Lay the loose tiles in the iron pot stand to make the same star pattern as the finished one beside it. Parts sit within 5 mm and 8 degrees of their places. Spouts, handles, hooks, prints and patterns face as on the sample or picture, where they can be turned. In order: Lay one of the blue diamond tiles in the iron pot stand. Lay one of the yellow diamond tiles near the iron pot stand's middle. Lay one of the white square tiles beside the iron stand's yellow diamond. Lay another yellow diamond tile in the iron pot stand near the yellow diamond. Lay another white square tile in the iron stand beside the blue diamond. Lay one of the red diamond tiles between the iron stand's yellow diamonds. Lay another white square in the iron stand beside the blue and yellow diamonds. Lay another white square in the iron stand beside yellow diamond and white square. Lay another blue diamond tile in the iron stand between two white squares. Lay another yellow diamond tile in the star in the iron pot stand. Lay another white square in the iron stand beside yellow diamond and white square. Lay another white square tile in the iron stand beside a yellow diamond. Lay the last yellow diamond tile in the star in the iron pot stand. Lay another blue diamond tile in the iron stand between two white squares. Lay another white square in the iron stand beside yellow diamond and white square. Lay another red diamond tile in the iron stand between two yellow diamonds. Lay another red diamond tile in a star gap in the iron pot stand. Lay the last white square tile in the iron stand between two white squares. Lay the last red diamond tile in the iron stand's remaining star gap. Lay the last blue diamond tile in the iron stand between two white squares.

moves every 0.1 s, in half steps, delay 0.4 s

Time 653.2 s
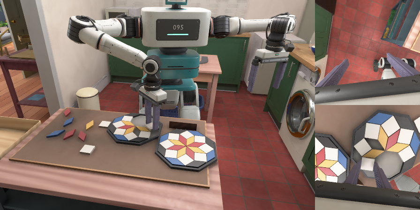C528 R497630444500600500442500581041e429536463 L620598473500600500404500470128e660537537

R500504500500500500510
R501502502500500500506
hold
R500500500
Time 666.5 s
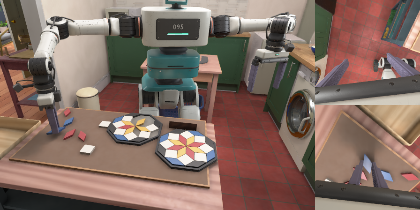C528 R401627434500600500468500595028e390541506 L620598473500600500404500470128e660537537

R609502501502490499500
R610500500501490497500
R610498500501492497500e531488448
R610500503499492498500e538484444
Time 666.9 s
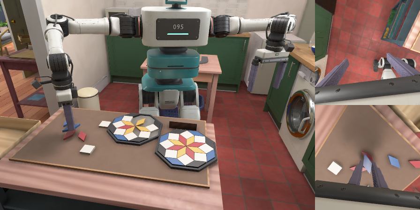C528 R422625434499600500461500592028e392538500 L620598473500600500404500470128e660537537

R609500501499490498500
R610500500499490498500
R610500500502492499500
R608500500500492500500
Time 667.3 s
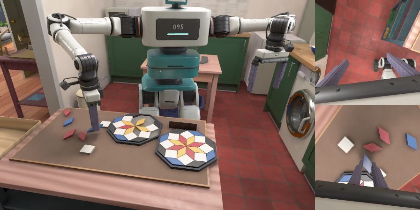C528 R446625434500600500455500589028e399535489 L620598473500600500404500470128e660537537

R608502500499490498500e569490444
R608504500499490498500
R600506499500490500500
R588508502500492500500
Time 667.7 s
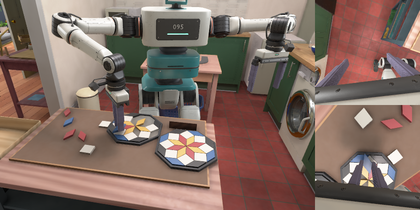C528 R470625434499600500449500586028e412534475 L620598473500600500404500470128e660537537

R568508500499492498500
R547508500
R528506499501496497500
R514502501
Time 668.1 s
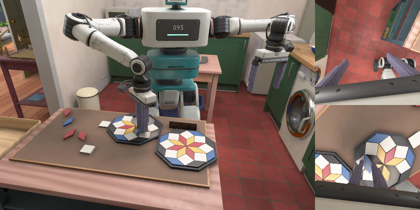C528 R492627434499600500443499582028e428534464 L620598473500600500404500470128e660537537

hold
hold
hold
hold
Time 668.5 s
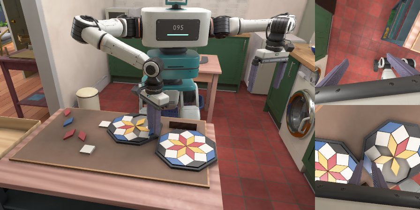C528 R499628434500600500441500580028e434535461 L620598473500600500404500471128e660537537

R500502500498502501500
hold
R500504500500502500500
R500506500
R500506500
R502504499
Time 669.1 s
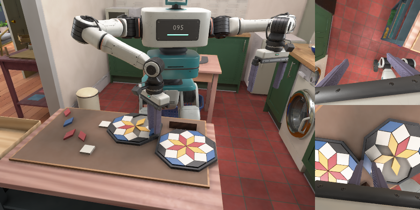C528 R499628434500600499441500581028e434535461 L620598473500600500404500470128e660537537

R502506499
R500506500
R500504500
R500502500500500500510
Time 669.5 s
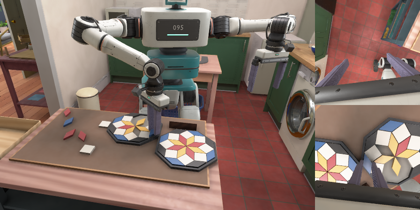C528 R499630434500600500442500581028e434536461 L620598473500600500404500470128e660537537

R500502500500500500506
hold
hold
hold
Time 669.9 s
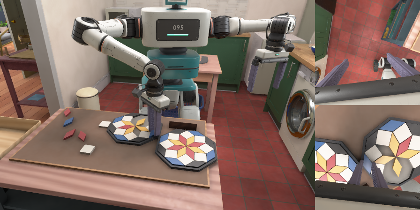C528 R499631434500600500442500581028e434536461 L620598473500600500404500470128e660537537

hold
hold
hold
R500492500
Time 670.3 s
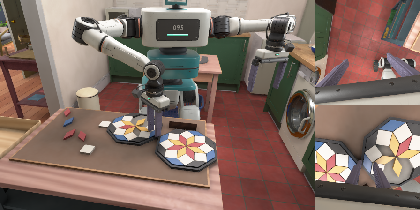C528 R499631434500600500442500581034e434536461 L620598473500600500404500470128e660537537

R497482499500500500517
R488476503500506500500
R475478508500514500500
R451482516500524500500
R429488522501530502500e438484533
R415494526500534500500e428488544
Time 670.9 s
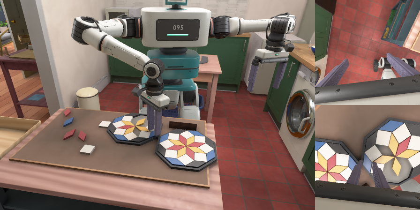C528 R499628434500600500442500582034e433535462 L620598473500600500404500470128e660537537

R409500528500536500500e422498553
R406502530503536501500e422506560
R404502531503534501500e429506565
R406504530501534502500e432508570
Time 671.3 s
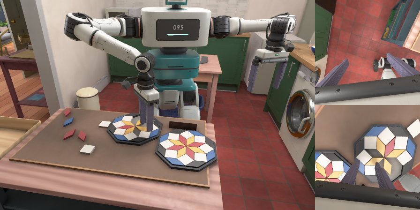C528 R487625438500600499459500591051e420532469 L620598473500600500404499470128e660537537

R407506529500534500500
R413510527500534500500
R423514524501534502500
R440512518501528502500
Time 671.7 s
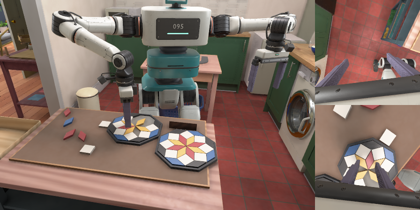C528 R466625445500600500485500599051e403533484 L620598473499600500404499471128e660536537

R459512513501522502500
R476508507501512502500
R488504503501504502500
R496502500500502500500
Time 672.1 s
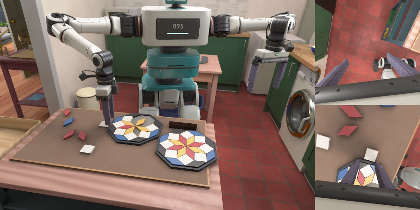C528 R448627450501600500511500599051e393537499 L620598473499600500404499470128e660536537

hold
hold
R501508502
R502518503
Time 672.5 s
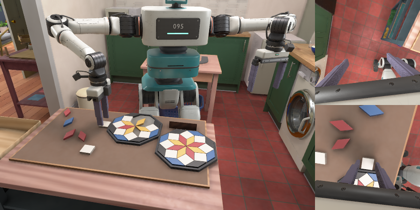C528 R443629452500600500519500598051e392538502 L620598473500600500404499470128e660536537

R501522502
R500518500
R500510500e502512496
R500504500
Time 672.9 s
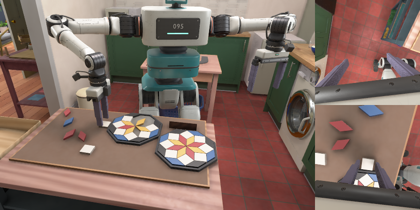C528 R443630452500600500519500598051e392539501 L620598473500600500404500470128e660536537

hold
R500498500500500500485
hold
hold
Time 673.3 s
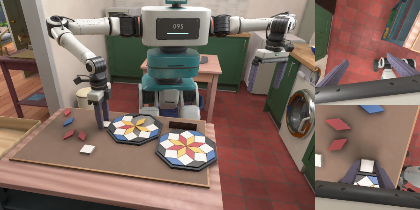C528 R443633452500600500519500598051e392541501 L620598473500600500404500471128e660537537

hold
hold
hold
hold
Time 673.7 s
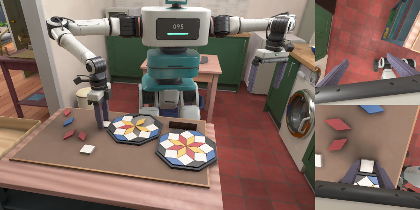C528 R443633452500600500519500598041e392540501 L620598473500600500404500470128e660537537

hold
R502490499
R502478499498500501500
R512472500
R525472503
R551478506
R576484510
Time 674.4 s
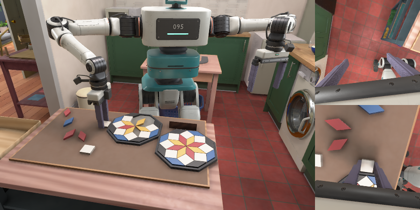C528 R444632452500600500519500598041e392540501 L620598473500600500404500470128e660537537

R592492512502498499500e543482432
R599498512e551482426
R601502511e563488424
R601504511499498498500
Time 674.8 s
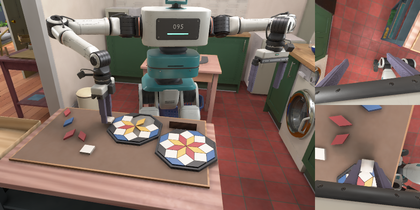C528 R452626453499600500519501598041e395538495 L620598473500600500404500470128e660537537

R593506511
R582510511
R564510508
R545508505500498500500
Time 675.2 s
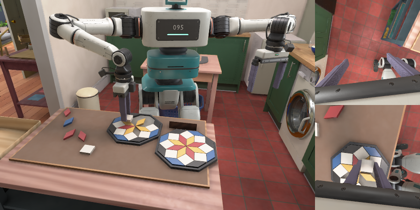C528 R473626455499600500518500598041e409535478 L620598473500600500404500471128e660538537

R527504502
R513502502
hold
hold
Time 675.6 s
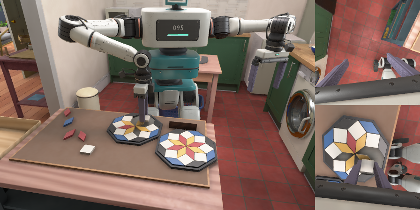C528 R490628457500600500517500599041e421536468 L620598473500600500404500470128e660538537

hold
hold
R499502498
R499504498
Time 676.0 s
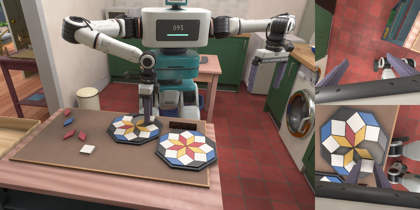C528 R492629458500600500516500599041e422536467 L620598473500600500404500471128e660538537

R498506501
R500506500
R500506500
R500508500
R500508500
R500508500
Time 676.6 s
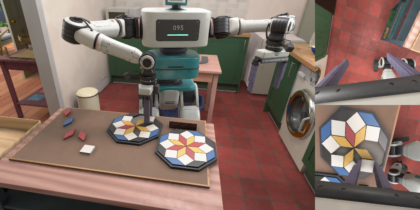C528 R492630458499600500516500599041e422537467 L620598473500600500404500470128e660538537

R501506502
R501504502500500500510
R500502500500500500506
hold
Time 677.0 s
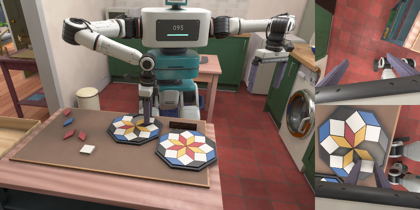C528 R492631457500600500516500599041e422538467 L620598473500600500404500470128e660538537

hold
hold
hold
hold
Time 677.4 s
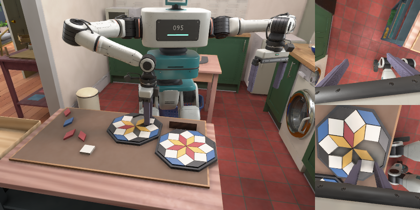C528 R492632458500600500516500599051e423538467 L620598473500600500404500470128e660538537

hold
R500488500
R497478499500500500491
R489472497501494497500
R474472492502488499500
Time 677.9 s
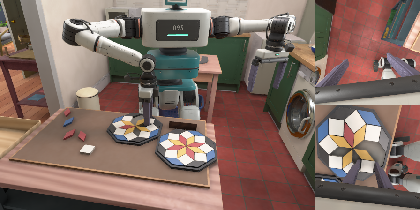C528 R492632458500600500516500599047e423538467 L620598473500600500404500470128e660538537

R450478484500478500500
R428486478500470500500
R413494473500468500500
R404500470501468502500e441500557
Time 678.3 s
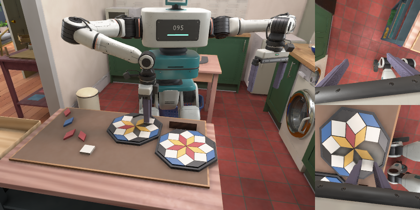C528 R490627457501600500513500599038e419536470 L620598473500600500404499471128e660538537

R401502469501466502500e447502559
R403500468498466501500e455506556
R401500469498468501500
R401500469499466503500
